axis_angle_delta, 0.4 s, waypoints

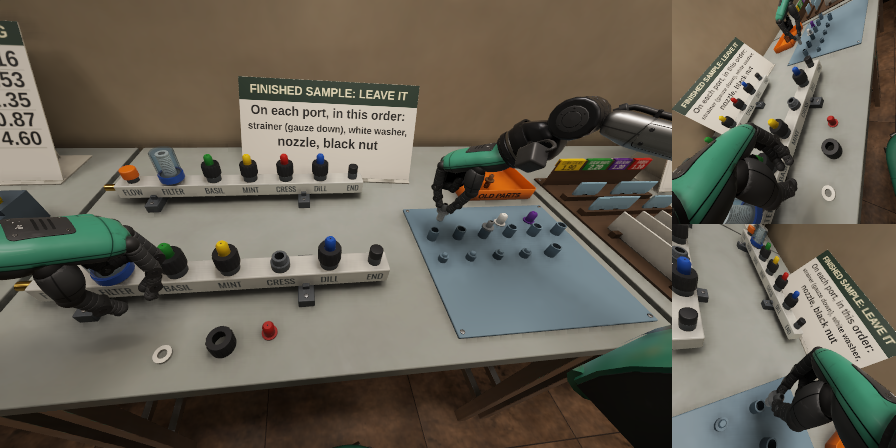R 447 -370 97, 0 0 -100, 87 49 0, 0, tips 15 35 124, 16 56 125, 6 44 67, -10 41 60, -21 40 54. L 378 135 118, -1 -2 -100, -54 84 -1, 16, tips 15 -31 124, 23 -62 125, 6 -62 125, -9 -40 66, -21 -39 59. Base. Head -19 36. Camera 149 -29 408, 67 -26 -69, -32 -95 5

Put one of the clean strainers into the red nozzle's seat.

right position: -0.1 3.7 6.1; rotation: 0.26 0.66 0.71 0.6; gripper: 0.0; thumb: 0.1 1.4 -0.5; index: 0.2 -1.3 -0.5; middle: 0.0 0.0 -0.4; ring: 0.0 0.1 -0.4; little: 0.0 0.1 -0.2
left position: 0.0 0.0 0.0; gripper: 1.6; thumb: 0.0 0.0 0.0; index: 0.0 0.0 0.0; middle: 0.0 0.0 0.0; ring: 0.0 0.0 0.0; little: 0.0 0.0 0.0
base: 0.0 0.0 0.0
